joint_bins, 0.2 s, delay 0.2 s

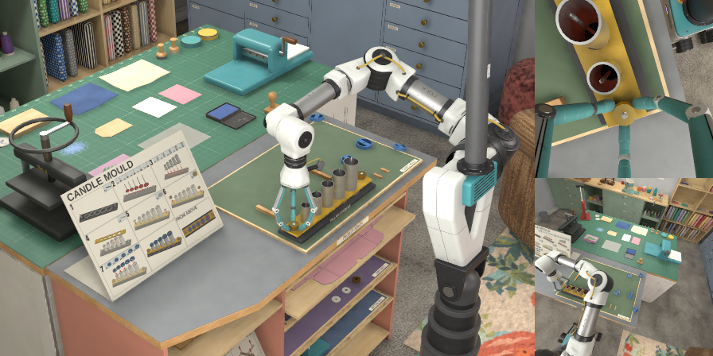R joints 117 1 -104 88 -69 78 131, 440 170 909, 0 0 -100, -66 75 0, 28, tips 0 -19 198, 19 9 199, -17 11 199. Torso joints 254. Base. Camera -684 1620 2275, 54 -64 -55, -76 -65 1

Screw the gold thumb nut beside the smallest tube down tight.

125 129 132 128 124 132 84 51 128 128 128 129 129 128 128 128 128 128 128 128 128
